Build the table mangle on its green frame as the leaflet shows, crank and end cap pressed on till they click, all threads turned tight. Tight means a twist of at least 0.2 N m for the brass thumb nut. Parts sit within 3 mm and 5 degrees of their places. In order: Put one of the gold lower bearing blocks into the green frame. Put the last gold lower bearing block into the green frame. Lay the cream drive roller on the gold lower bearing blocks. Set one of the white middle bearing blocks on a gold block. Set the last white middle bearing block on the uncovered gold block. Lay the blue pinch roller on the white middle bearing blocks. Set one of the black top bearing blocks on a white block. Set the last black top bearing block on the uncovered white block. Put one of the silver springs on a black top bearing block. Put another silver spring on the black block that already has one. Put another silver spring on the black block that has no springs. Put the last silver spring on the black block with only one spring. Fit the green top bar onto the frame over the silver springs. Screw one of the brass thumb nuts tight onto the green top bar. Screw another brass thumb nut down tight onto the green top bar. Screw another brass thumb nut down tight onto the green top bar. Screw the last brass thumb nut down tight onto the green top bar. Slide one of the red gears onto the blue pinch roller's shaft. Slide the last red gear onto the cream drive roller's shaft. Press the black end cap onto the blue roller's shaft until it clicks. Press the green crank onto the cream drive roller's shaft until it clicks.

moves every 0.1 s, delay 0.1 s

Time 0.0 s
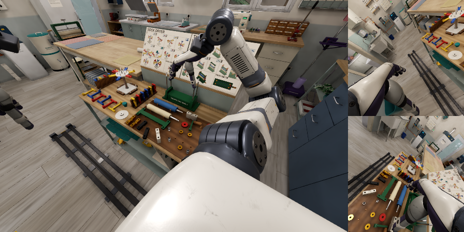C546 R509565364500600500419500559096t515488623i521606624m504606625r487607622l472604602e589571336 L395557307500600500581500442096t515512623i521394624m504394625r487393622l472396602e385530217 E445546

hold
R500498500 L500498500
R500494500e500494500 L500494500e500494500
R500489500e500488499 L500489500e500488500
R500484500e501483499 L500484500e500483500
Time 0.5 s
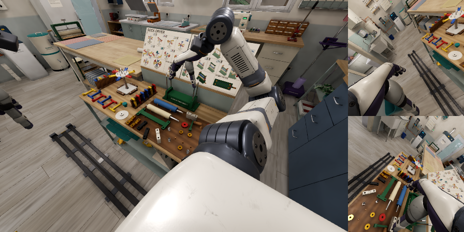C546 R509565364500600500419500559096t515488623i521606624m504606625r487607622l472604602e588571336 L395557307500600500581500442096t515512623i521394624m504394625r487393622l472396602e385530217 E445547

R500479499e499480501 L500479499e500480500
R500474500e498476503 L500473500e501476500
R500474500e498476502 L500474500e501477501
R500476500e499477501 L500476500e500478500
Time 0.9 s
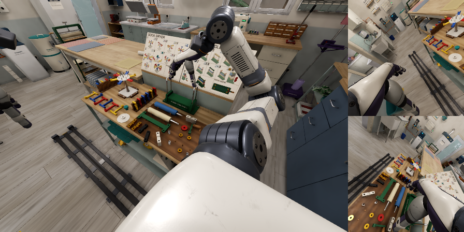C546 R509563364500600500419500558096t515488623i521606624m504606625r487607622l472604602e588572337 L395555307500600500581500442096t515512623i521394624m504394625r487393622l472396602e385531218 E445546

R500478500e500478500 L500478500e500478500
R500480500e501479499 L500480500e500478500
R500480500e501479499 L500480500e500479500
R500478500e500479500 L500478500e500479500
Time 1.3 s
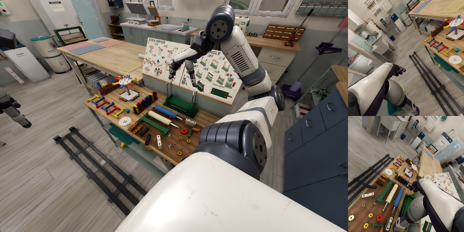C546 R509563364500600500419500559096t515488623i521606624m504606625r487607622l472604602e588570337 L395555307500600500581500442096t515512623i521394624m504394625r487393622l472396602e385530218 E445546

R500477500e500478501 L500478500e500478500
R500480500e500479500 L500480500e500479500
R500480500e500480500 L500480500e500479500
R500479500e500480500 L500479500e500479500
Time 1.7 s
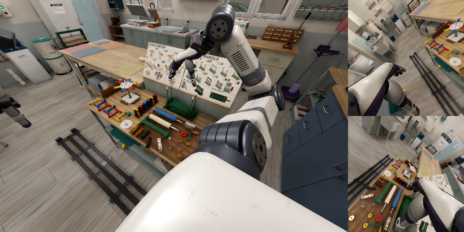C546 R509563364500600500419500559096t515488623i521606624m504606625r487607622l472604602e588570337 L395555307500600500581500442096t515512623i521394624m504394625r487393622l472396602e385530218 E445546

R500479500e500479500 L500479500e500479500
R500480500e501480499 L500480500e500480500
R500480500e500479499 L500480500e500480500
R500479500e500479500 L500479500e500479500
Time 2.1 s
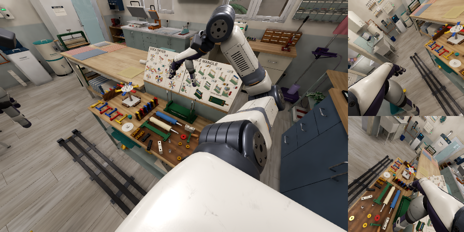C546 R509563364500600500419500559096t515488623i521606624m504606625r487607622l472604602e588570337 L395555307500600500581500442096t515512623i521394624m504394625r487393622l472396602e385530218 E445546

R500479500e500479500 L500479500e500479500
R500480500e500480499 L500480500e500479500
R500484500e502481497 L500484500e499481499
R500489500e502486497 L500489500e499486499
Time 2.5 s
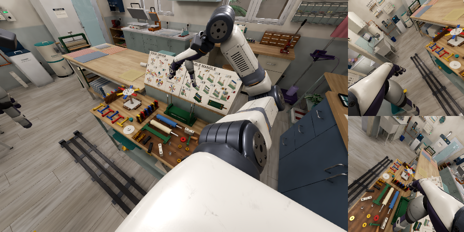C546 R509564364500600500419500559096t515488623i521606624m504606625r487607622l472604602e588571336 L395556307500600500581500442096t515512623i521394624m504394625r487393622l472396602e385530217 E445546

R500495500e500493499 L500495500
Re500498500
hold
hold
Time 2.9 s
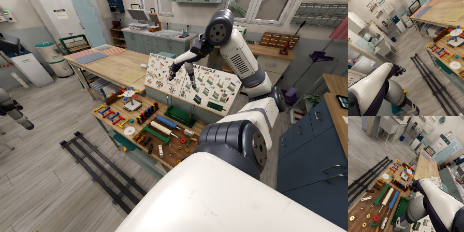C546 R509565364500600500419500559096t515488623i521606624m504606625r487607622l472604602e589571336 L395557307500600500581500442096t515512623i521394624m504394625r487393622l472396602e385531217 E445546

L500499500
hold
B502500497
B507500490
B513500481
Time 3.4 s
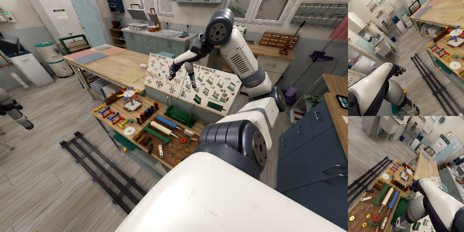C546 R509565364500600500419500559096t515488623i521606624m504606625r487607622l472604602e588571336 L395557307500600500581500442096t515512623i521394624m504394625r487393622l472396602e385530218 E445546

B519501472
B525502464
B530502457
B536503450
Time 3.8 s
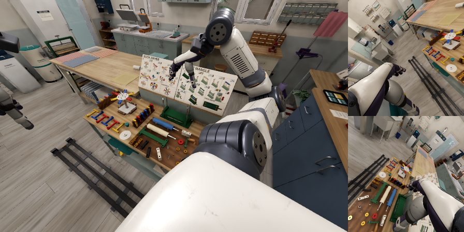C546 R509565364500600500419500559096t515488623i521606624m504606625r487607622l472604602e589571335 L395557307500600500581500442096t515512623i521394624m504394625r487393622l472396602e383530221 E445546

B541506443
B546509438
B551511432
B554515427
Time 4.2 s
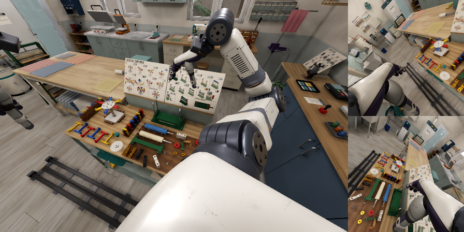C546 R509565364499600500419499559096t515488623i521606624m504606625r487607622l472604602e588571335 L395557307500600500581500442096t515512623i521394624m504394625r487393622l472396602e381530222 E445546

B555520425
B558523421
B559527419
B556532419
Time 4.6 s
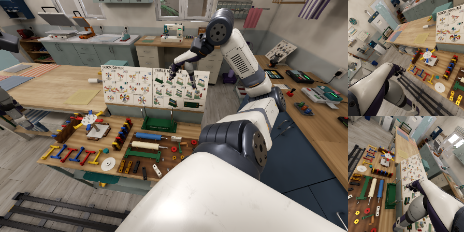C546 R509565364499600500419500559096t515488623i521606624m504606625r487607622l472604602e588571336 L395557307500600500581500442096t515512623i521394624m504394625r487393622l472396602e385530218 E445546

B554535419
B552538419
B548540421
B544541423
